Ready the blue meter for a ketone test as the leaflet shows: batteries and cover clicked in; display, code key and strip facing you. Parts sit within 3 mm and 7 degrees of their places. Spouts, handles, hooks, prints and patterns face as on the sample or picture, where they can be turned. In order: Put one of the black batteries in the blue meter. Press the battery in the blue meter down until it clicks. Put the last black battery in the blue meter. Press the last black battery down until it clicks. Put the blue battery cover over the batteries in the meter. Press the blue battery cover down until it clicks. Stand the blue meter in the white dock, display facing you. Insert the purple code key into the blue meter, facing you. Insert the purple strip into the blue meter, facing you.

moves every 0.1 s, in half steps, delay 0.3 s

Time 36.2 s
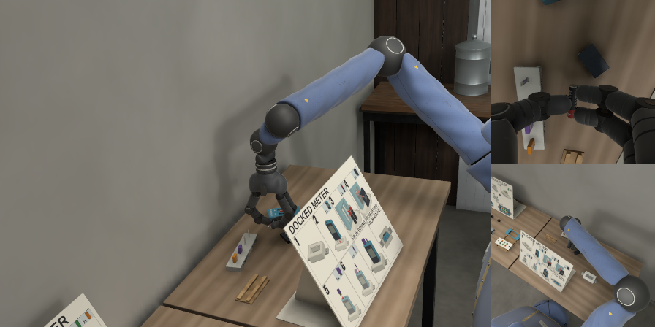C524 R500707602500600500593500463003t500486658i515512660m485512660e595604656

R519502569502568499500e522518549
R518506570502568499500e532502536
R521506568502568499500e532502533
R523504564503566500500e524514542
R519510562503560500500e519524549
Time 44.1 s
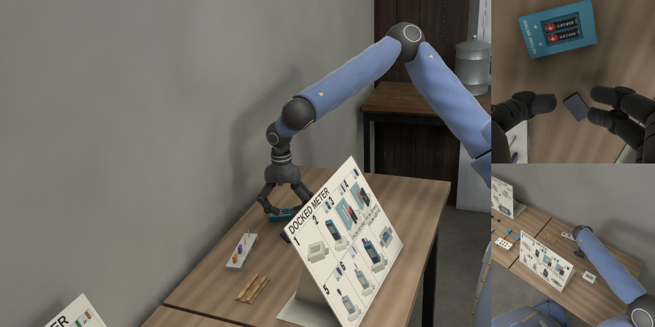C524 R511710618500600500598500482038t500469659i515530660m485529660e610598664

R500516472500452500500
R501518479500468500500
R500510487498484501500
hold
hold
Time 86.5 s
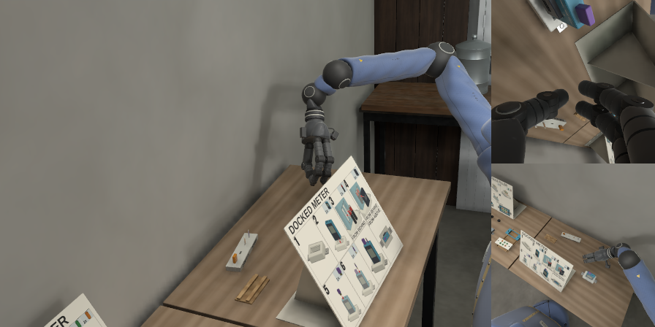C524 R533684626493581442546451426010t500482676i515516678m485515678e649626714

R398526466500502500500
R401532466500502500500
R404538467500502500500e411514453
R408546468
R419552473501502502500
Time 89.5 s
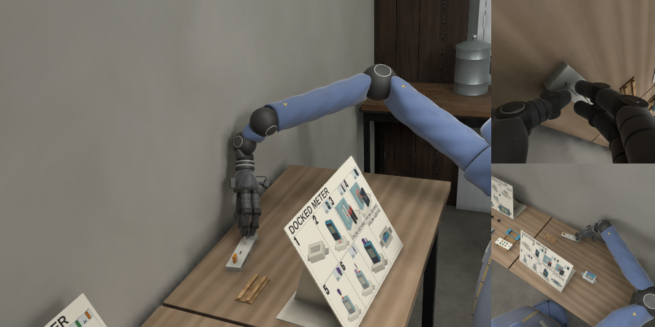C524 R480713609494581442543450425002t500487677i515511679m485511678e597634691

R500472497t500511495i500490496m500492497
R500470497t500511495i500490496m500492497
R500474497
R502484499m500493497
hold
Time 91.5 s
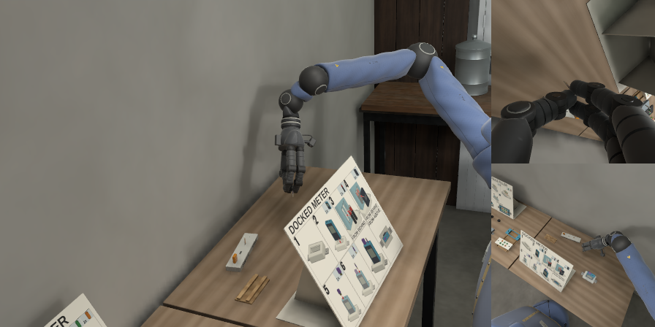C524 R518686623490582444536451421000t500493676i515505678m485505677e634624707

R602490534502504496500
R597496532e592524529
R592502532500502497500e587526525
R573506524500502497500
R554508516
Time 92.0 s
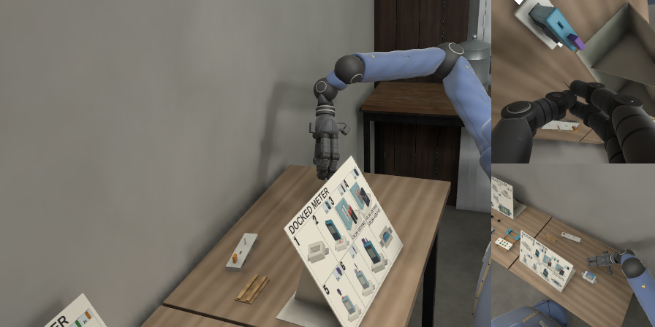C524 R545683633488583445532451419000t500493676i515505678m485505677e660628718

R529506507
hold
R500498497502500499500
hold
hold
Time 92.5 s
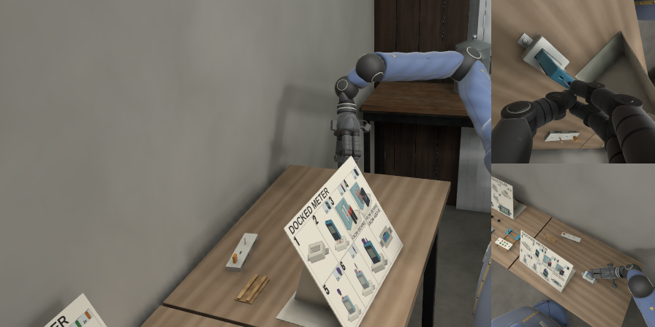C524 R560685638488583445530451419000t500493676i515505678m485505677e677635723

R502504499502500499500
R503510500502502499500
R502512499i500491496
R502510499
R500508497
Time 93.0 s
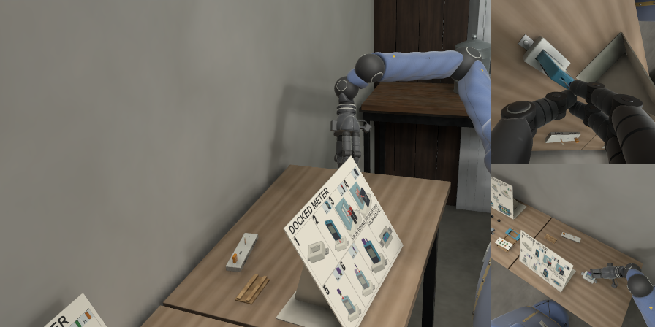C524 R560686638488583446530451418000t500493676i515505678m485505677e676634723

R500508497
hold
hold
hold
R502504496
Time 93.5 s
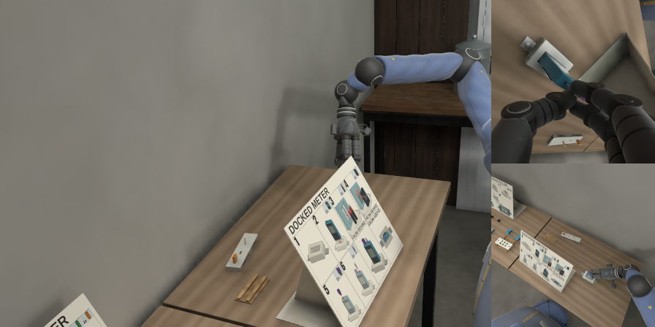C524 R559689639488583446529451418000t500494676i515505678m485505677e676636724

R502508496
R502510496
R500510497
hold
hold
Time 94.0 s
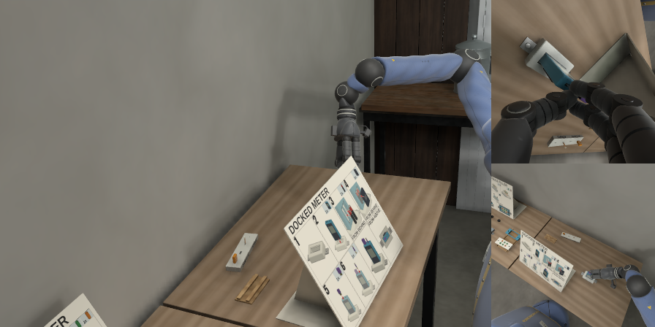C524 R560690639488583446529451418000t500494675i515505678m485505677e676636724

hold
Rt500504498i500495498m500497498
Rt500500501i500499500m500499500
Rt500498500i500501500m500501500
Rt500497500i500503500m500503500
Rt500495500i500504500m500504500
Rt500490501i500509500m500508500
Rt500486502i500510500m500509501
Rt500484503i500509500m500509501
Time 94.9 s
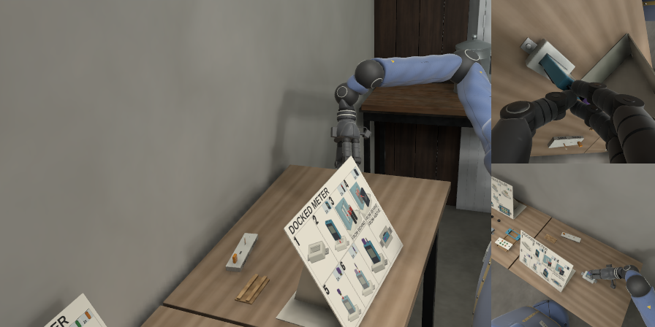C524 R559691639488583446529451418000t500494675i515507678m485507677e676637724

Rt500484504i500504500m500509502
Rt500484505i500501500m500509502
R502494496t500483505i500499500m500509502
R502480496t500483505m500508502e505490493
R500468497t500489504m500505502
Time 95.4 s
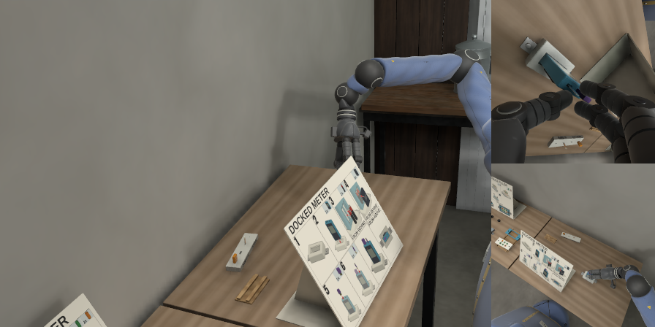C524 R559691639488583446529451418005t500487673i515518678m485513677e676637724

R502460496t500505500m500498500
R502468496t500510499m500496500
R500484497
Rt500505499
hold
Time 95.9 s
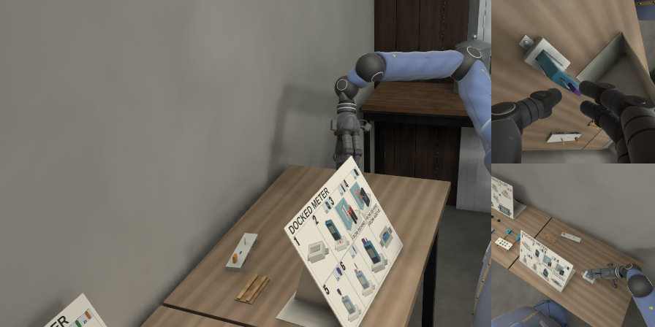C524 R560685638488583446529451418021t500475678i515517678m485520679e677634723

hold
R503474498t500492500i500508500m500508500
R504450499t500484500i500516500m500516500
R512430503t500476500i500524500m500524500e516470485
R525418508t500478499i500523500m500523499
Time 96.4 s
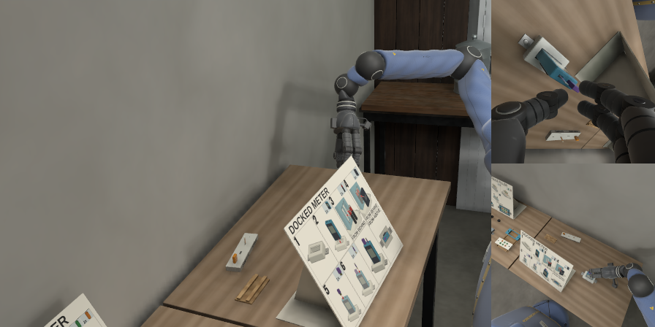C524 R560683639488583446529451418013t500482677i515517678m485517679e677633722

R542418517
R552432523t500493500
R552458523
R545482518e540502499
R526496510
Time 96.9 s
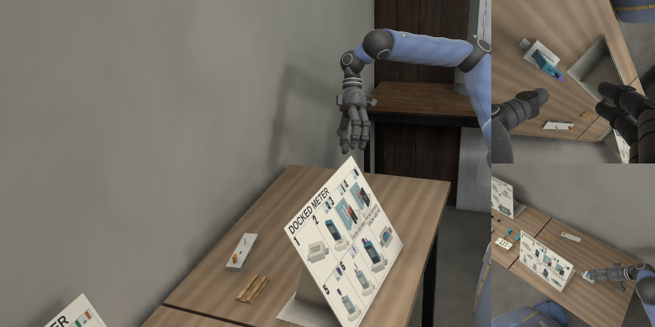C524 R566664642487583446529451418067t500455676i515544678m485544678e682627719

R510498500
hold
hold
hold
hold
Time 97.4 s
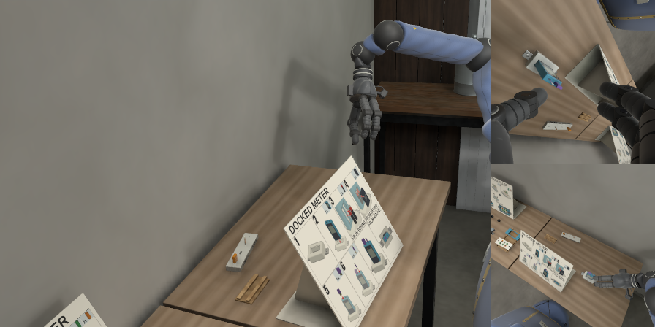C524 R574661646488583446529451418070t500453677i515545678m485546678e690627718

hold
hold
hold
hold
hold
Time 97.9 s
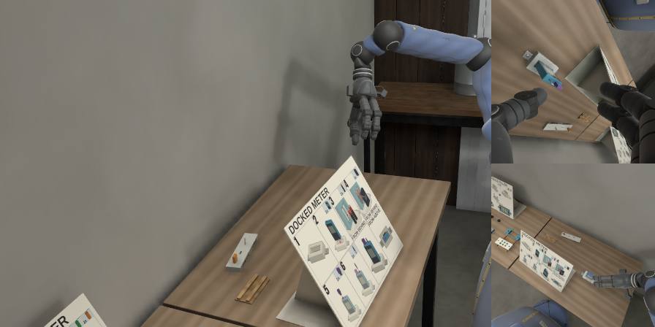C524 R574661646488583446529451418070t500453677i515545678m485546678e690626718

hold
hold
hold
hold
hold
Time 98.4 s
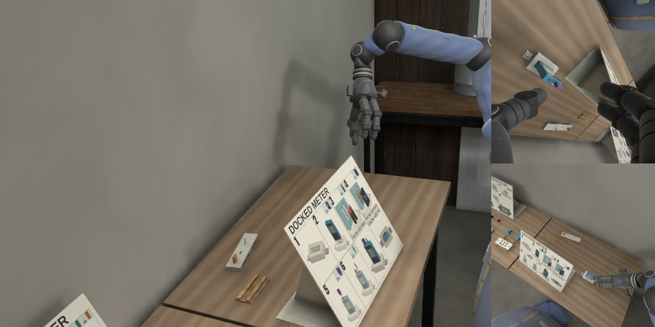C524 R574661646488583446529451418070t500453677i515545678m485546678e690626718

done
